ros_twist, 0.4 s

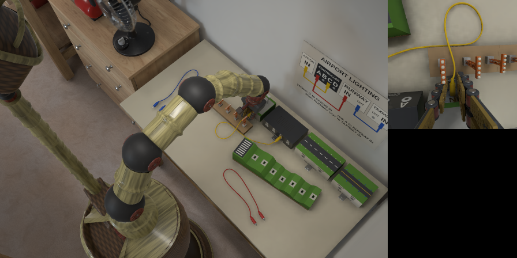R 678 108 43, 0 15 -99, -8 99 15, 19. Base. Camera 59 -480 1571, 23 40 -89, 78 -62 -8

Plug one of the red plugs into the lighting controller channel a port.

twist: {linear: {x: -0.002, y: -0.007, z: 0.038}, angular: {x: 0.00, y: -0.01, z: 0.00}}
gripper: {position: 0.019}
cmd_vel: {linear: {x: 0.000, y: 0.000}, angular: {z: 0.000}}
